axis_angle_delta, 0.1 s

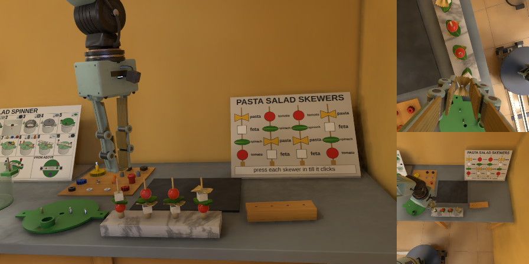R 541 300 180, 1 1 -100, -84 -54 -1, 29. Base. Camera 405 -496 404, 40 89 -21, 90 -42 -6

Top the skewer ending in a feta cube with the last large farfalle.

position: -0.5 -0.9 0.0; rotation: -0.70 0.46 -0.55 0.8; gripper: 0.0
base: 0.0 0.0 0.0
